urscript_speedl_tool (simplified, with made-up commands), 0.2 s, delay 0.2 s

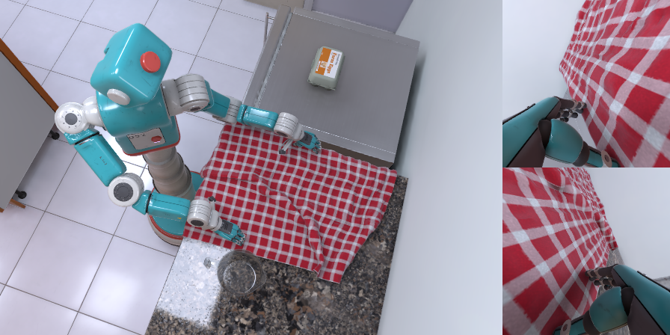R -30 1202 242, 3 99 -15, 97 -7 -22, 63, tips 9 -8 81, 14 68 82, 3 70 83, -8 70 80, -18 68 68. L 211 1203 530, 6 99 16, -95 1 32, 63, tips 10 8 81, 13 -70 82, 3 -70 83, -9 -70 80, -18 -68 68. Camera 2122, 2 93 36, 100 -3 0

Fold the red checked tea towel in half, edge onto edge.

right: speedl(in_tool([0.000, 0.000, 0.000, 0.00, 0.00, 0.00]), a=5)
right: rq_move(0)
right: set_thumb([0.005, 0.002, -0.004])
right: set_index([0.000, 0.000, 0.000])
right: set_middle([0.000, 0.000, 0.000])
right: set_ring([0.000, 0.000, 0.000])
right: set_little([0.000, 0.000, 0.000])
left: speedl(in_tool([0.000, 0.000, 0.000, 0.00, 0.00, 0.00]), a=5)
left: rq_move(0)
left: set_thumb([0.000, 0.000, 0.000])
left: set_index([0.000, 0.000, 0.000])
left: set_middle([0.000, 0.000, 0.000])
left: set_ring([0.000, 0.000, 0.000])
left: set_little([0.000, 0.000, 0.000])
